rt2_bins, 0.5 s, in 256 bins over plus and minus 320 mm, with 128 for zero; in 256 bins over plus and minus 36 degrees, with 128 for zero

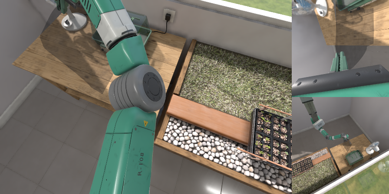R 541 438 461, 0 57 -82, 0 -82 -57, 2. Base. Camera 252 21 723, 34 14 -93, 37 -93 0

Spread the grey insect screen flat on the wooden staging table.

0 128 128 128 128 128 128 243 128 189 129
